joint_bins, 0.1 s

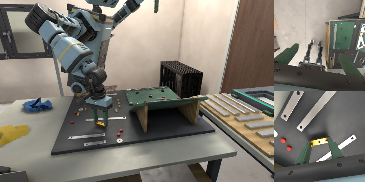R joints 51 105 -81 99 99 -44 102, 217 -644 48, 0 0 -100, -93 36 0, 45. L joints 142 0 -87 46 -64 116 -126, 483 15 556, 0 0 -100, 0 -100 0, 110. Torso joints 481. Base. Camera 419 -1247 445, -6 92 -38, 100 6 0

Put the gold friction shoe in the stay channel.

128 127 134 137 119 123 118 81 128 127 128 127 128 128 127 255 128 128 128 128
